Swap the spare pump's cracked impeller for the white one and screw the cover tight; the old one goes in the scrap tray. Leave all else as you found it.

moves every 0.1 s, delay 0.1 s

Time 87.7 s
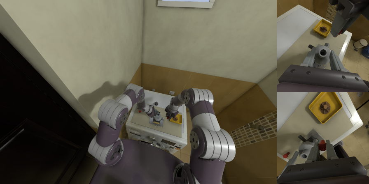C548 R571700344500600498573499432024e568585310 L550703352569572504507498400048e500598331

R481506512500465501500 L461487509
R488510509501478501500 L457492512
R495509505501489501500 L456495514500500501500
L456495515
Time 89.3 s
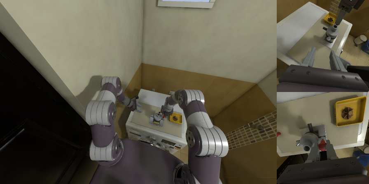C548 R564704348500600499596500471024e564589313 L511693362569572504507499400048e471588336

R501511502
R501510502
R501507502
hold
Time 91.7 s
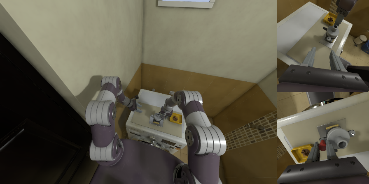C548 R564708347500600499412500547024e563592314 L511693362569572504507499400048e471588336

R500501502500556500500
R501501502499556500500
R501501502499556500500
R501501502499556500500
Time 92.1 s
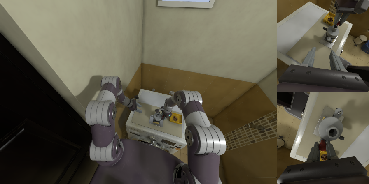C548 R564708348499600499474501597024e563592314 L511693362569572504507499400048e471588336

R501501502499557500500
R501501502499557500500
R501501502499556500500
R501501502499556500500
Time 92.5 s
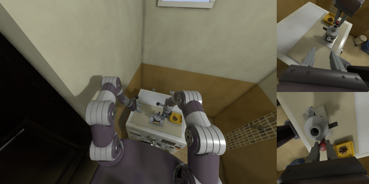C548 R564708348500600499555501584024e563593315 L511693362569572504507499400048e471588336

R501501502499556500500
R501501502499552500511
R501500502499533500500
R501501502499513501500
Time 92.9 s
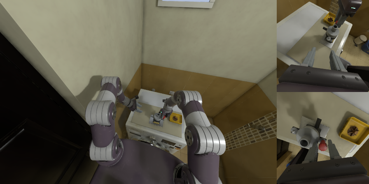C548 R564708348500600499597500523035e563593315 L511693362569572504507499400048e471588336

hold
R501502501500496500500
R501502501500476500500
R501502501500456500500
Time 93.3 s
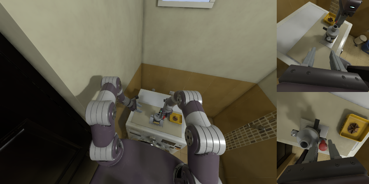C548 R564707348500600499597501524035e563593315 L511693362569572504507499400048e471588336

R502502501500446501500
R501502501500444501500
R501502502500443501500
R501502502500443500500
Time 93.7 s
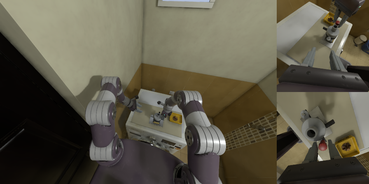C548 R564708348499600498552502586035e564593315 L511693362569572504507499400048e471588336

R502502501501443500500
R501502501500444501500
R501501502500444501500
R501501502500444501500
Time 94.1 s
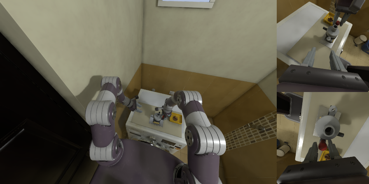C548 R564708348500600498471501596035e563593315 L511693362569572504507499400048e471588336

R502502501500443500500
R502502501500443500500
R501502502500443501500
R501502502500444501500
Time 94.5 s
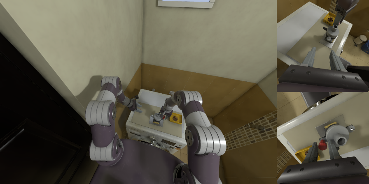C548 R564707348500600499409500542035e563593315 L511693362569572504507499400048e471588336

R501502502500444500500
R501502501500444500500
R501502501500444501500
R502501501500443501500
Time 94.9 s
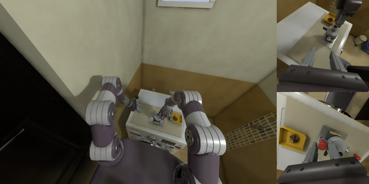C548 R564708348500600498408499462035e563593315 L511693362569572504507499400048e471588336

R502501502501443500500
R501502502501444500500
R501502501500444500500
R501502501500444501500
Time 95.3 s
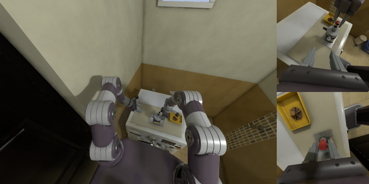C548 R564707348500600499466499406035e563592314 L511693362569572504507499400048e471588336

R501502502500443501500
R502502502500447500500
R501502502500467500500
R501502501500488500500
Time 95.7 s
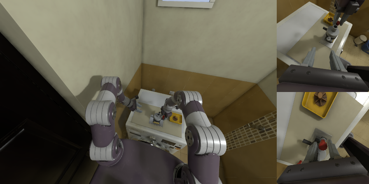C548 R564708348500600498542499409035e563593314 L511693362569572504507499400048e471588336

hold
hold
R501501502500500500465
hold
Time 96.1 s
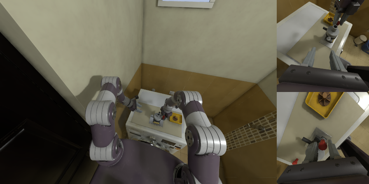C548 R564708348500600498546499411033e563593314 L511693362569572504507499400048e471588336

hold
hold
R501502502500504500500
R501502502500522500500
R501502502500541500500
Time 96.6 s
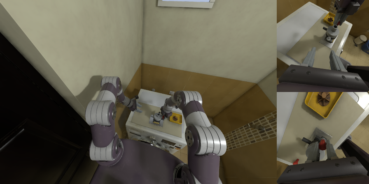C548 R564708348500600498541499409025e563593314 L511693362569572504507499400048e471588336

R501502502500550500500
R501502502500552500500
R501502502500552500500
R501502502500552500500
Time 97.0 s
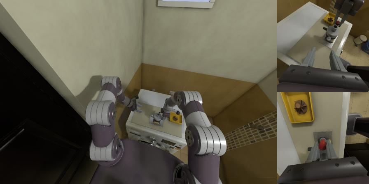C548 R564708348500600499470499405025e563593314 L511693362569572504507499400048e471588336

R501502502500552500500
R501502501500552500500
R501502501499553500500
R501502501499553500500
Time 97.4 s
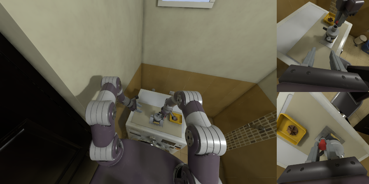C548 R564708348500600499412499452025e563593314 L511693362569572504507499400048e471588336

R501502501499552500500
R501502501499552500500
R501502501499552500500
R501502501499552500500
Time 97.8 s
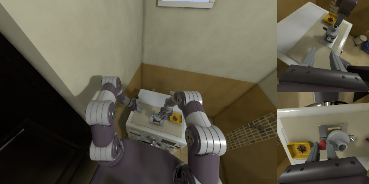C548 R564708348500600499404500527025e563593314 L511693362569572504507499400048e471588336

R501502501499552500500
R501502501499552500500
R500502501499553500500
R500502501499553500500
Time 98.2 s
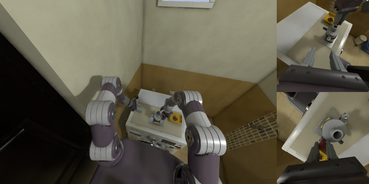C548 R564708348500600499450501587025e563593314 L511693362569572504507499400048e471588336

R500502502499552500500
R500502502499552500500
R500502502499552500500
R500502502499552500500
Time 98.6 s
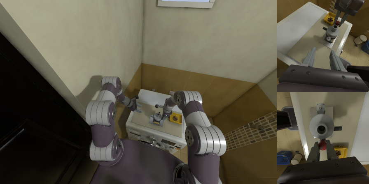C548 R564708348500600499525501597025e563593315 L511693362569572504507499400048e471588337

R500502502499552500500
R500502502500553500500
R500502502500552500500
R501502502500549501510
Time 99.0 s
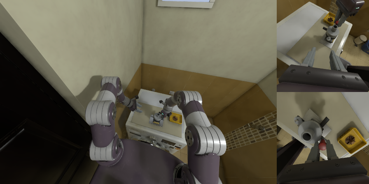C548 R564708348500600499585500552025e563593315 L511693362569572504507499400048e471588337

R501502502500531501500
hold
R501502502500502500500
R501502502500496500500
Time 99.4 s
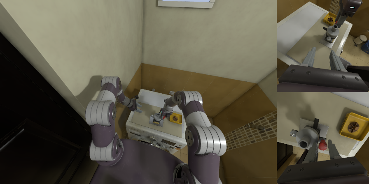C548 R564708348499600499598501517035e564593314 L511693362569572504507499400048e471588336

R501502502500476500500
R501502502500456500500
R501502502500446500500
R501502501500444501500
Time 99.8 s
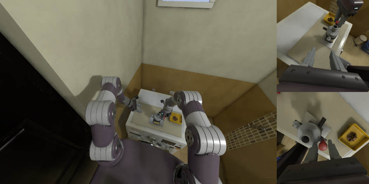C548 R564708348500600499582501557035e563593315 L511693362569572504507499400048e471588336

R501502501500443501500
R502501502500443501500
R502501502500443500500
R501502502500444500500
